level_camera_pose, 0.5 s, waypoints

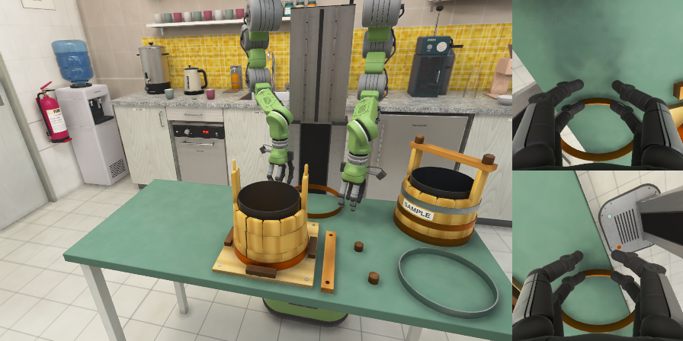R 78 525 991, 2 100 -2, 57 0 82, 40, tips 19 -28 146, 18 28 147, -18 28 147, -18 -28 147. L 302 524 837, -3 100 2, -57 0 -82, 40, tips 18 28 147, 18 -28 147, -18 -28 147, -18 28 147. Base. Camera 1370, -2 43 90, 100 4 0
R520631498502600498557500582040t500500500i500500500m500500500r500500500 L575631459497600502443500418040t500500500i500500500m500500500r500500500 B500500500

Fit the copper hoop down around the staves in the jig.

R520633498502600498557500582040t500501500 L575633459497600502443500418040
